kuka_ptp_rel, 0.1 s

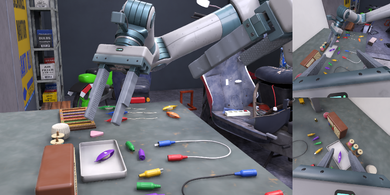R joints 61 23 -56 103 51 -82 -157, 705 -14 103, 45 38 -81, 65 -76 1, 60. L joints 37 40 -7 125 -87 88 -13, 534 174 235, 25 -80 -55, -94 -33 4, 128. Torso joints 650. Camera 841 605 307, -35 -90 -25, -93 36 0

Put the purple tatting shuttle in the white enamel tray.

R: PTP_REL {A1 0.13, A2 0.35, A3 0.14, A4 0.76, A5 0.30, A6 -0.41, A7 0.37}
R: GRIP(66.2)
